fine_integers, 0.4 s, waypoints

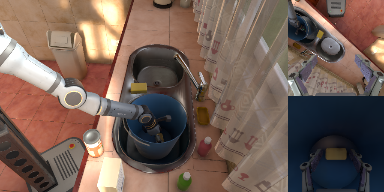R 541 -473 793, 34 -21 -91, -48 -87 2, 81. L 608 -20 1423, 0 0 -100, 0 100 0, 106. Camera 146 -854 1708, 40 54 -74, 80 -60 0
54076,-47316,79262,28655,-7324,5962,8121,60795,-1960,142343,22,-31370,-73,10599

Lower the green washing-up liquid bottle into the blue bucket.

54285,-47555,85855,28607,-9291,5568,8123,60784,-1947,142348,20,-31370,-72,10600
